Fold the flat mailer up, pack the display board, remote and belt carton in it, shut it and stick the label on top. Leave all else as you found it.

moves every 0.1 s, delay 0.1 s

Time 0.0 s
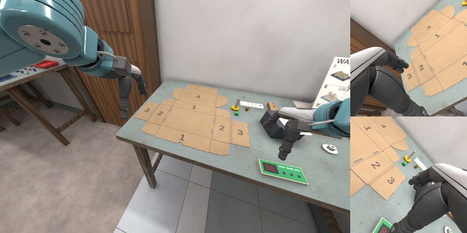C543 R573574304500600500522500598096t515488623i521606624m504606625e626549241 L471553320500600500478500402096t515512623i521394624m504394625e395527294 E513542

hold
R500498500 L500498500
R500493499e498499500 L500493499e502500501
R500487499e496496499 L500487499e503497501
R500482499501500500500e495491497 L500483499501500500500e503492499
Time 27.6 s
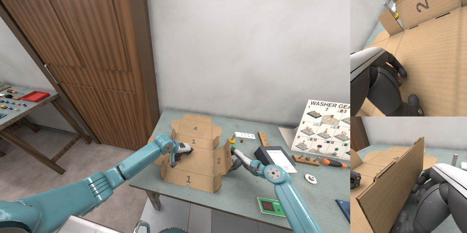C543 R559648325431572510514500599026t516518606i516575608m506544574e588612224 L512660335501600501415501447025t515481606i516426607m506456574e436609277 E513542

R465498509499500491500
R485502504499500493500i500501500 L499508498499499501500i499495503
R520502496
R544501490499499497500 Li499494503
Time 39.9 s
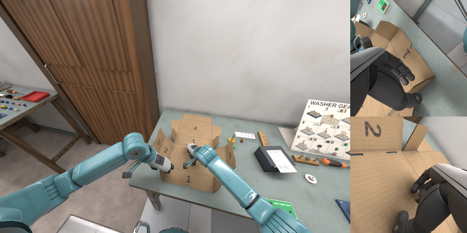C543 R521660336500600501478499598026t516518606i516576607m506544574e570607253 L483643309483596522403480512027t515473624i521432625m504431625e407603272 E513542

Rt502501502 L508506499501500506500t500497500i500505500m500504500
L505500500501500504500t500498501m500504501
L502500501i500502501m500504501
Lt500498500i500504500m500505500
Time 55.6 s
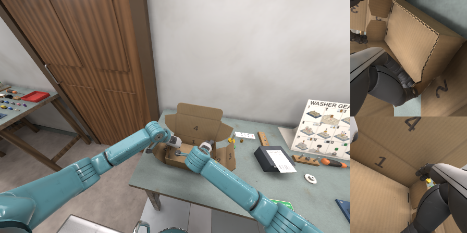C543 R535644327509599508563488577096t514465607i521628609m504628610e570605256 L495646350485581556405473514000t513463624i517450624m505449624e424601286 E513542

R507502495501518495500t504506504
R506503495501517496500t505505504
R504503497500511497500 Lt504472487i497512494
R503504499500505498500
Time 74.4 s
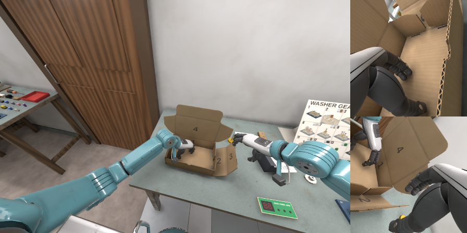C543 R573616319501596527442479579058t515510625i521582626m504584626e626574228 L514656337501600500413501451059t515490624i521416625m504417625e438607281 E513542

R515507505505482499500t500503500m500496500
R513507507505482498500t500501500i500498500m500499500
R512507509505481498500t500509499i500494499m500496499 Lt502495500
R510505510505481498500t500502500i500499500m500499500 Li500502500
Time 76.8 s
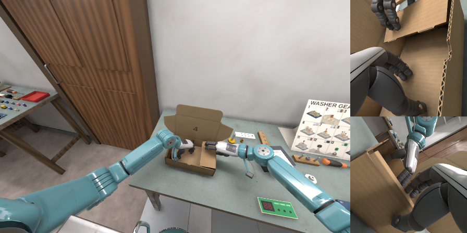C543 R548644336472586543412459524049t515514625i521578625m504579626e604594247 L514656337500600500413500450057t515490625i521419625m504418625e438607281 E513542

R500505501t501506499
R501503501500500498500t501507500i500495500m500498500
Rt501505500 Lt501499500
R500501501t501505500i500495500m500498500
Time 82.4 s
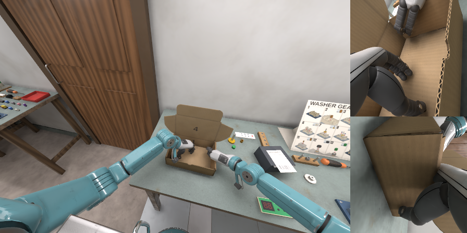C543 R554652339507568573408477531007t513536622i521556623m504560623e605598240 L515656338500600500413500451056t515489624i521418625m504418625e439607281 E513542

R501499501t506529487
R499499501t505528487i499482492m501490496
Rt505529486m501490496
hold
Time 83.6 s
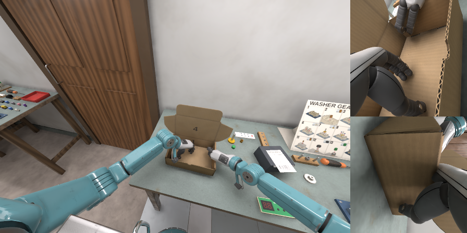C543 R554652340507567574408476531004t514538623i521555623m505559624e606596241 L514656338500600500413500450056t514489624i521418625m504418625e439607281 E513542

hold
R500515501t505523490i501488495m500493497
R501516501t505519492i502491496m500495498
R501517501t504516494i502493497m500496498
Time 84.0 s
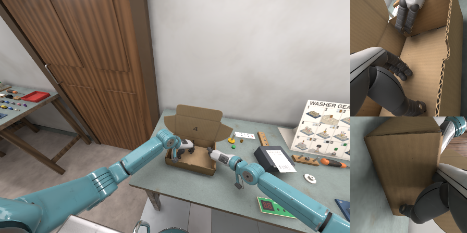C543 R554652340506568573408476531004t513538623i519555623m505559624e606596242 L514656338500600500413500450056t514489624i521418625m504418625e439607281 E513542

Rt504514496i501494498m500497499
R501517500t503512496i500496498m500498499
Rt503511497i499497499
Rt503510497
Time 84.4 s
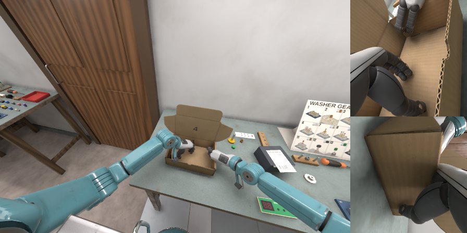C543 R554653340506568573408476530005t513537623i521555623m504559624e606596242 L514656338500600500413500450056t514489624i521418625m504418625e439607281 E513542

Ri500497499
Rt503509497i500498499m500499499
hold
Rm500499500
R501516500t504515495i500494498m500496499
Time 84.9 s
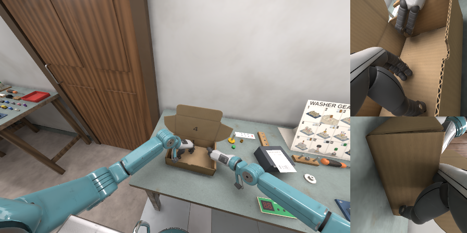C543 R554653340506568573408476530006t513536623i521555623m504559624e606596242 L514656338500600500413500451056t514489624i521418625m504418625e439607281 E513542

R501517500t504518494i500492497
Rm500496498
Rt505519493
hold
hold
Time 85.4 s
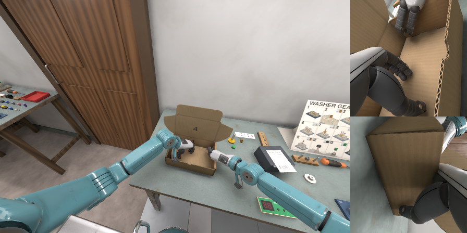C543 R554653340506567574408475530005t513537623i521554623m504559624e606596243 L514656338500600500413500450056t514489624i521418625m504418625e439607281 E513542

hold
R498503500500497495500t503513496i499495498m500497499
R496488498497496491500t501504499i500498500m500499500
R496472492499495490500t500498500i500499500m500500499
R500459486501495489500t500498500i500500499m500501500
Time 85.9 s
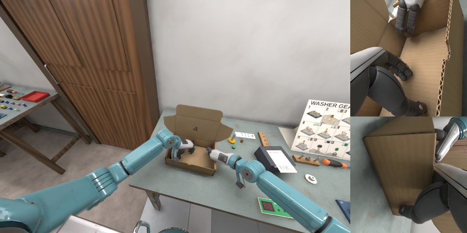C543 R553647337511570570405486528008t513535623i522556624m504559624e604599237 L514656337500600500413500451056t515491624i521420625m504419625e438607280 E513542

R508459484502496488500t499499499i500502499m500503500
R516463488503495486500t499498500i500501499m500503500
R521468493503493485500t500493500i500503499m500507500
R521472499504491485500t501487501i500513501m500512501
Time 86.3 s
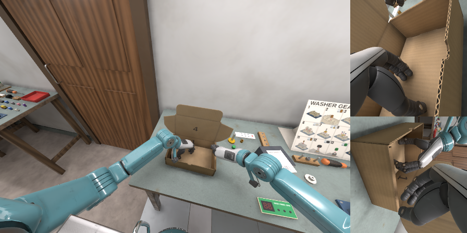C543 R558631332518564574402505520015t513532623i522560624m504563624e612593234 L514656338500600500413500451056t515490624i521419625m504419625e438607281 E513542

R521475503504490486500t502483501i500518501m500516501
R521477508504489487500t502481501i499520501m500518501
R520484519503488490500t501481501i499519501m500518501
R518492528501487494500t501486500i500514500m500513500
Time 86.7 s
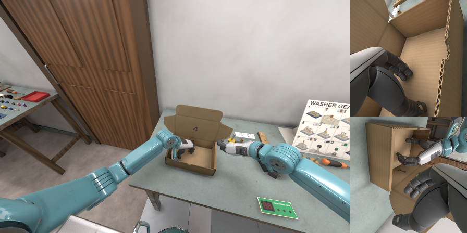C543 R566621334518557580403521507053t515513624i521581625m504582625e618585236 L514656338500600500413500451056t515490624i521419625m504419625e438607281 E513542

R512496522500491498500
Ri500503500
hold
Rt500499500
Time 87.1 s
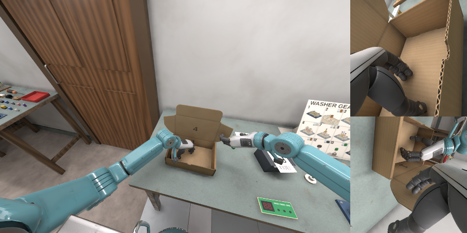C543 R570620341512556582403524497074t515503624i521592625m504592625e620579242 L514656337500600500413500451056t515490624i521419625m504419625e438607281 E513542

hold
hold
R491503507500496500500
R483505513501492500500
R479504513
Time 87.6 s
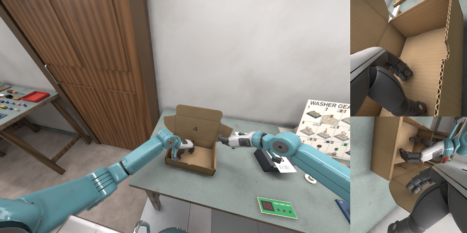C543 R567620343508556583403524493075t515502624i521592625m504592625e619579243 L514656338500600500413500451056t515490624i521419625m504419625e438607281 E513542

R479502509500499500500t500504500i500498500m500497500
R481501504499505500500m500499500
R485501501499510500500t500512500i500493500m500496500
R488501498500514500500t500515500i500492500m500496500
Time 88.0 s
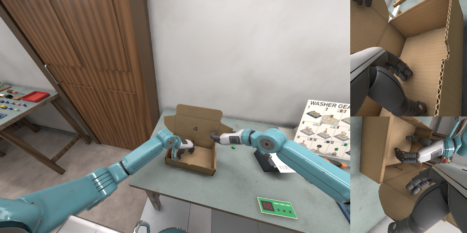C543 R559621346512556582403525497072t516502624i521588625m504590625e613583249 L514656338500600500413500451056t515490624i521419625m504419625e438607281 E513542

R489500496500516500500t500519500i500492500m500495500
R488500496500517500500t500525499i500491500m500494500
R487500497500518500500t500522499
R487500497501518500500t498499500i500505500m499500500
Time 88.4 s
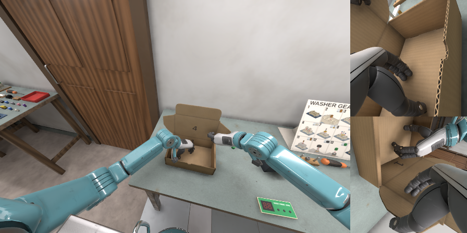C543 R556621344532556577406525521049t516516624i521577626m504583625e607591248 L514656338500600500413500450057t514490624i521419625m504419625e438607281 E513542

R487501497500518500500t499495500i500502500m500498500
R484501497500517500500t499498500m500496500
R481499496500516500500t499500500i500497500m500498500
R479498497500512500500t500501500i500495500m500495500
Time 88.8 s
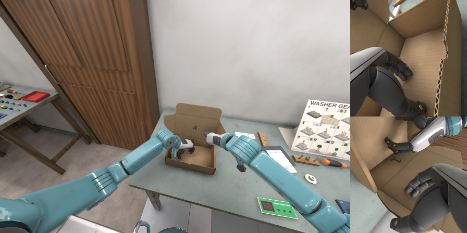C543 R551621341550555567414525544055t515511624i521580626m504581625e595599249 L514656338500600500413500450057t514490624i521419625m504418625e438607281 E513542

R478498499500507500500i500492500m500493500
R480499504500504500500i500494500m500489500
R484500505500503500500t500503500i500499500m500501500
R499500496500503500500t500509500i500498499m500502500
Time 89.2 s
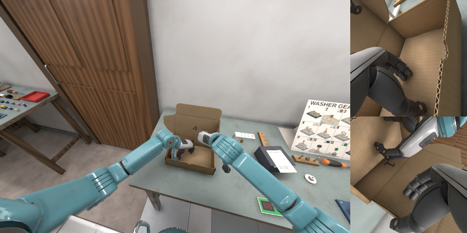C543 R543620342554555563417524550048t516510624i521573626m504572625e588601252 L514656338500600500413500450057t514490624i521419625m504418625e438607281 E513542

R514500484498504501500t499508500i500504500m500504500
R514500479495508504500t499507500
R506500482492511507500t499501500i500501500m500498500
R502503485490511510500t500505500i500495500
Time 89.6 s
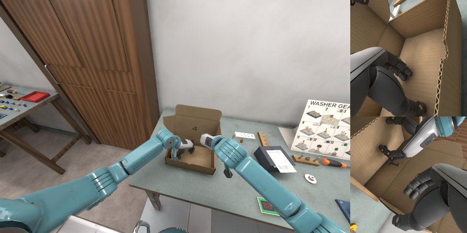C543 R547620334557562553421523557044t515517624i521576625m504576625e588603250 L514656338500600500413500450057t514490624i521419625m504418625e438607281 E513542

R503507487491508512500t501511498i500491498m500496499
R505512492496501513500t500502500i500501500m500499500
R507517497500494514500i500504500
R508519500503490514500i500504501
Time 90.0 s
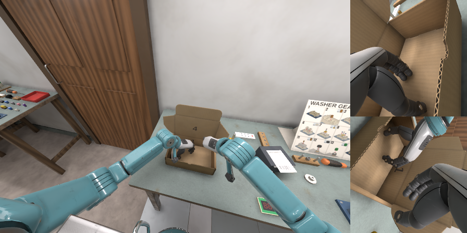C543 R548625330545576547419513558037t515522624i521573625m504574625e591605244 L514656338500600500413500450057t514490624i521419625m504418625e438607281 E513542

R508519501505488513500
R508520502506488513500t500499500
R508518502505489512500
R506511502503493508500
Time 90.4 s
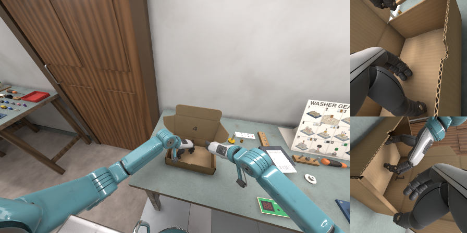C543 R551633331522578558410493543039t515520624i521574625m504574625e601602235 L514656338500600500413500450057t514490624i521419625m504418625e438607281 E513542

hold
R500501501
hold
R500502502501500500500t500503500i500497500m500498500
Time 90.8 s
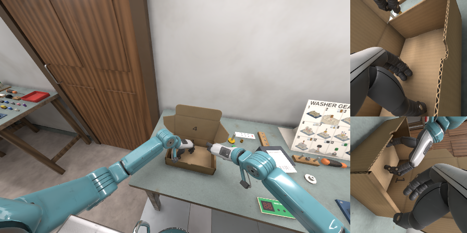C543 R551634331518578560409490541039t515520624i521574625m504574625e603601234 L514656338500600500413500450057t514490624i521419625m504418625e438607281 E513542

R501511507504498501500i500498500m500499500
R502522512506495503500t501510498i500494499m500497499
R504527514508494504500t500501500i500499500m500499500
R504526514509494503500t501507499i500495499m500497500
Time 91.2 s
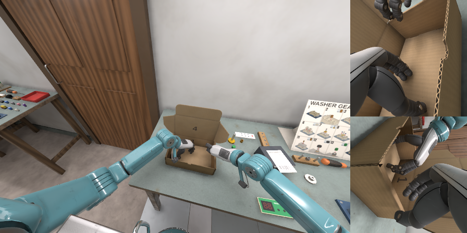C543 R551641335512574567408483535029t516526623i521569625m504571625e604600235 L514656338500600500413500450057t514490624i521419625m504418625e438607281 E513542

R503523512507495503500t500497501i500501501m500499501
R502518511506496503500t500502500i500498500m500499500
R501516510505496502500t499496500i500502500
R503515507504498501500t500497500i500501500
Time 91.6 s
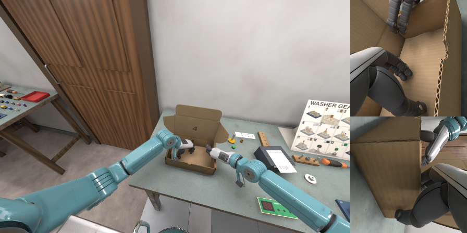C543 R552649340504567574406477526028t515526624i521568625m504570625e607594243 L514656338500600500413500450057t514490624i521419625m504418625e438607281 E513542

R504512503
R501511500
R500510500500500500500
R500513499500500499500
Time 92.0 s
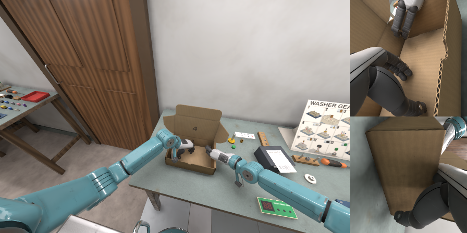C543 R553652341504565576407475526031t515524624i521570625m504570625e608590248 L514656338500600500413500450057t514490624i521418625m504418625e439607281 E513542

R500516499
R501517499501499498500
hold
R502515499
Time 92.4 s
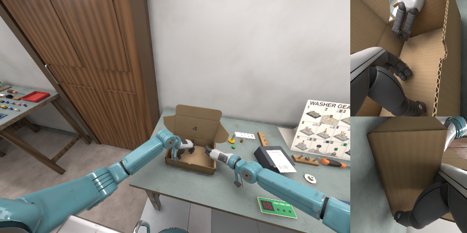C543 R552653342503566575407475526031t515524624i521570625m504570625e608589250 L514656338500600500413500450057t514489624i521418625m504418625e439607281 E513542

hold
hold
R502510499502500497500t500496500i500505500m500505500 L499487499499499500500
R501504499501500496500t500495500 L499465499
R500499500501500496500 L499447503502499500500i500499500m500499500
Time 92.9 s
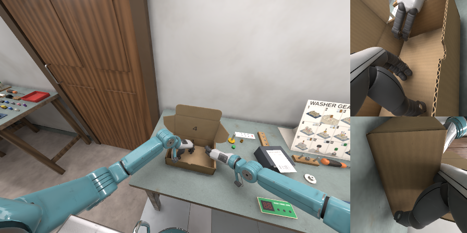C543 R552653341503568573407476526036t515522624i521572625m504572625e608590247 L514652337500600499414499450056t515489624i521418625m504418625e437607281 E513542

R497492500500499497500i500502500m500502500 L497448502503500501500t500502500i500497500m500497500
R495483497497501498500t500494500i500506500m500506500 L493462502505503502500t500508500i500491500m500491500
R497476493494504498500 L490479501506507504500t500509500
R501474491492506498500t500498500i500502500m500502500 L488487501507509505500m500494500
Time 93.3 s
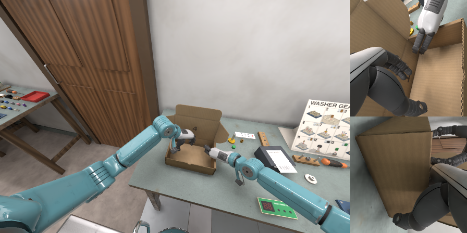C543 R551648339506571570406481528047t515516624i521578625m504578625e604598239 L512634338498600505412501452067t515494625i521412625m504412625e434604285 E513542

R498470491490507498500t500495500i500504500m500504500 L487490501509511505500i500498500
R493470491487509499500 L484494502511512505500t500501500
R487478493486512501500 L483496501512513505500
R482487497487513503500 L483496501512513506500
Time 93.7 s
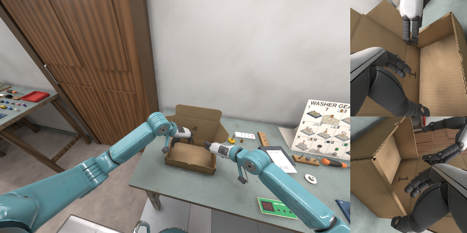C543 R550636335515582556410489542056t515511624i521582625m504582625e600601239 L505630339492598520406499467075t515498624i521408625m504408625e427601286 E513542

R479493499487513505500 L483496502511513506500
R478496499487513505500 L483496502511513506500
R478497499487513505500 L482496501512513506500
R478498500487513506500 L482496501512513506500
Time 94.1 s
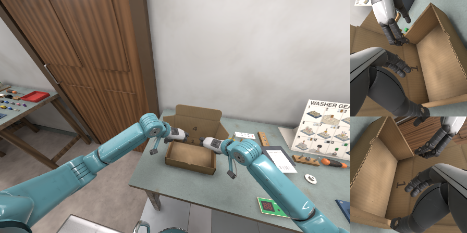C543 R542634333518591538419492558058t515510624i521583625m504583625e592604244 L499628340490593536402496483075t515498624i521408625m504408625e420599286 E513542

R479503501487513506500 L484496502511513505500
R481509501488512507500 L485496504511513505500
R485520502489512508500 L486496506512514504500
R489531503490512509500e487503503 L488496507512514503500
